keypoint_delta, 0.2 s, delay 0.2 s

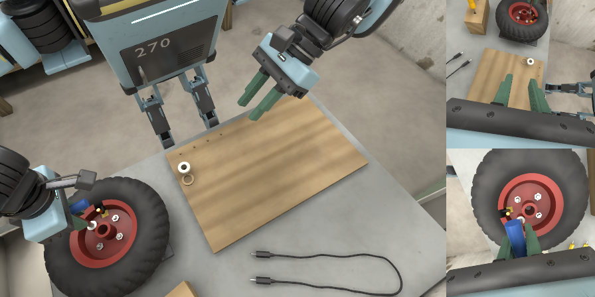R -296 482 120, 1 100 0, 50 -1 -87, 17. L 39 387 306, -59 74 -33, -49 0 87, 30. Base. Camera 620, -3 87 49, 100 3 0

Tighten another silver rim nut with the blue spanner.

R500500501525500484472500512 L500500500
